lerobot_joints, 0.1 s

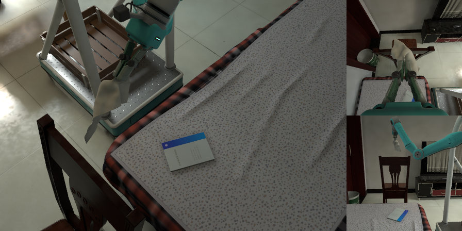R joints 26 58 88 -46 -112 32, 889 -461 1210, 1 -74 -67, -100 -1 0, 2. Camera 1320 -727 1761, -40 40 -82, 71 71 0
{"j1.pos": 26.2, "j2.pos": 58.4, "j3.pos": 88.3, "j4.pos": -45.6, "j5.pos": -112.1, "j6.pos": 32.2, "grip.pos": 2}

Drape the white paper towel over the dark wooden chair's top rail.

{"j1.pos": 26.2, "j2.pos": 58.3, "j3.pos": 88.3, "j4.pos": -45.8, "j5.pos": -112.0, "j6.pos": 32.2, "grip.pos": 0}
